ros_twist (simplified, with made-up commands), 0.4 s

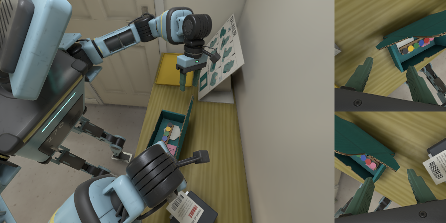R 593 -48 219, -1 33 -95, 72 -66 -23, 58. L 571 268 221, 2 -31 -95, -59 -77 24, 58. Base. Camera 641 -152 668, -21 51 -83, 95 31 -5

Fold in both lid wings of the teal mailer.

right_twist: {linear: {x: 0.002, y: 0.014, z: -0.002}, angular: {x: 0.00, y: 0.00, z: 0.00}}
right_gripper: {position: 0.058}
left_twist: {linear: {x: 0.053, y: -0.013, z: -0.008}, angular: {x: -0.04, y: -0.07, z: -0.44}}
left_gripper: {position: 0.058}
cmd_vel: {linear: {x: 0.000, y: 0.000}, angular: {z: 0.000}}
